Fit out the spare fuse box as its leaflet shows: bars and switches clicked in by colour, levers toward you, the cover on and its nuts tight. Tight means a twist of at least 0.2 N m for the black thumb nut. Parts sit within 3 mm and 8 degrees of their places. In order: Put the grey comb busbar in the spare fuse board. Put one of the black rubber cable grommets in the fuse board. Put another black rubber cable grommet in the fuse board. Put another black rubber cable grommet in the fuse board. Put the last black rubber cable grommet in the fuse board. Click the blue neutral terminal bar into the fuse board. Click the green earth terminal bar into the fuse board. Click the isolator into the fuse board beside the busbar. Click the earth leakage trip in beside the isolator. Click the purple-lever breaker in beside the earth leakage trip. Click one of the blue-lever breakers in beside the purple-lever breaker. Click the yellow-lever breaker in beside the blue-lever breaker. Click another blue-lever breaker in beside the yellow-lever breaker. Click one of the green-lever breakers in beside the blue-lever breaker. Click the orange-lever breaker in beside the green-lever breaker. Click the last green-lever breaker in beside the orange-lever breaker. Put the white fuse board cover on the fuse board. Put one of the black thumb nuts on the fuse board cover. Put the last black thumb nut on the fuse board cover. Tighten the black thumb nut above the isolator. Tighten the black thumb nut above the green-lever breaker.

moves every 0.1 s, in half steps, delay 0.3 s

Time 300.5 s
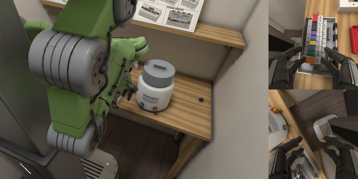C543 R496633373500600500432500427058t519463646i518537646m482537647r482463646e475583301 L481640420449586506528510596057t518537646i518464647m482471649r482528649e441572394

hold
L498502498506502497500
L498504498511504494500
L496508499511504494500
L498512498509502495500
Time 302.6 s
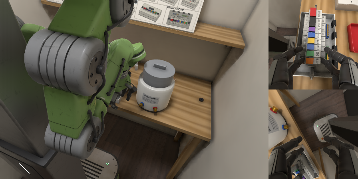C543 R495633373500600500432500427058t519463646i518537646m482537647r482463646e475583301 L482646420454587515531500595057t518537646i518464647m482471648r482527648e438578392

hold
L498500498
hold
L498500498
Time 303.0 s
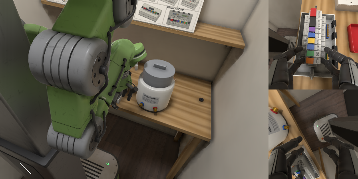C543 R496633373500600500432500427058t519463646i518537646m482537647r482463646e475584301 L481646420453587515531500595057t518537646i518464647m482471648r482527648e438578391

Lm500492500r500509500
Lm500486500r500515500
Lm500484500r500516500
Lm500489499r500515499
Lm500499500r500506499
L498500500m500505499r500497499
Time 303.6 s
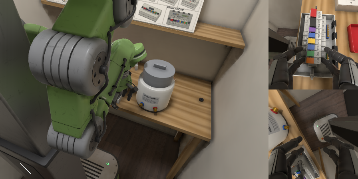C543 R496633373500600500432500427058t519463646i518537646m482537647r482463646e475583301 L481646420453587515531500595057t518537646i518464647m482464649r482536649e438577391

Lr500493499
Lm500504499
hold
hold
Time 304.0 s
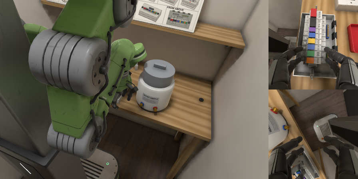C543 R496633373500600500432500427058t519463646i518537646m482537647r482463646e475583301 L481646420452587515531500595057t518537646i518464647m482460648r482543648e438578391

L498486500t500503500i500496500m500498499r500502499
L494472501500498500500t500509500i500491500m500492499r500507499
L482456499503490494500t500512500i500487500m500488500r500511500
L461450497509478489500t500510500m500490500
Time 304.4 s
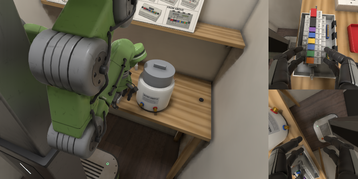C543 R496633373500600500432500427058t519463646i518537646m482537647r482463646e475583301 L481645420452587515531500595058t518538646i518463647m482462647r482539647e438577391

Re500502500 L431458498515458480500r500506500e411486486
R496498501 L405472497518442473500
R499498520501494496500 L387482498520432471500
R500500544501484490500 L379490499518426469500
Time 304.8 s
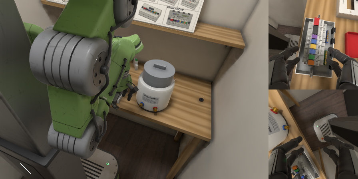C543 R496633373500600500432500427058t519463646i518537646m482537647r482463646e475584301 L474636420458590514515492598082t518550647i518451647m482451647r482549647e427574390

R503502578501474480500 L379494499516424469500
R507504604500466474500 L379498499512424472500
R507504620498460470500 L379498499507426475500
R507504622498458470500 L379500499503428477500
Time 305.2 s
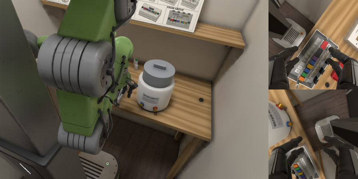C543 R496633382507600501440505420058t519463646i518537646m482537647r482463646e483588307 L451633419475597508463483591083t518550647i518450647m482451647r482550647e398580382

R505504622496458468500 L381500499501430478500e442520405
R505504622496460468500e496510612 L387500498499434480500e476526400
R505504621494462469500e495498563 L406498495498448484500e504524415
R508502614494464471500 L435498497499462490500e520510441
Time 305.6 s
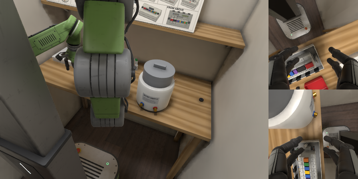C543 R499634407527596503467512406058t519463646i518537646m482537647r482463646e490593331 L427633419491600503421491561083t518550647i518450647m482451647r482550647e379584364

R507504594493470477500e490494556 L463500497499478496500e518502467
R506504572494478483500
R504504540497488490500
hold
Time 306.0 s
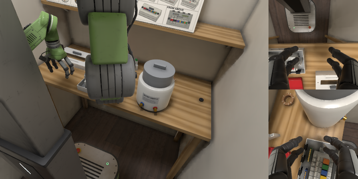C543 R500635430545589507494510401058t519463646i518537646m482537647r482463646e487591352 L413633419501600500407500536083t518550647i518450647m482451647r482550647e382587351

hold
hold
hold
hold
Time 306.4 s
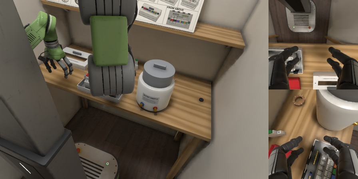C543 R501635435549587507500508400058t519463646i518537646m482537647r482463646e486591356 L413633419500600500406500535083t518550647i518450647m482451647r482550647e382587351

R502500500
R504502499 L502500500
R504500497
hold
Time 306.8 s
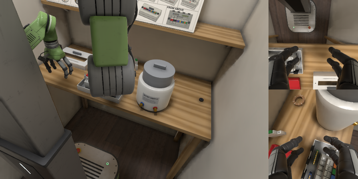C543 R501635435549587508500509400058t519463646i518537646m482537647r482463646e486591356 L413633419500600500406500535083t518550647i518450647m482451647r482550647e382587351

hold
hold
L500500500 B502502500
B511508500
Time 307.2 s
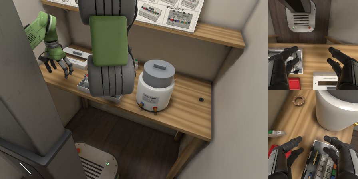C543 R501635435548587508500509400058t519463646i518537646m482537647r482463646e486591356 L413633419500600500406500535083t518550647i518450647m482451647r482550647e381587351

B523518499
B532526499
B533528499
B527522500
B514511500
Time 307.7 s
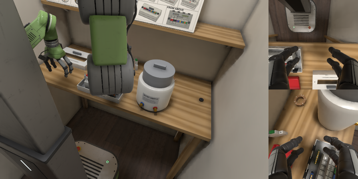C543 R500635440548587508500510400058t519463646i518537646m482537647r482463646e483591365 L411632424499600501406499535083t518550647i518450647m482451647r482550647e379588360

hold
R509494477
hold
hold
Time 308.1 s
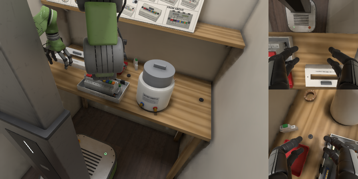C543 R494636456549587506499508400058t519463646i518537646m482537647r482463646e480591373 L406634440500600499406501535083t518550647i518450647m482451647r482550647e375587369

hold
hold
hold
hold
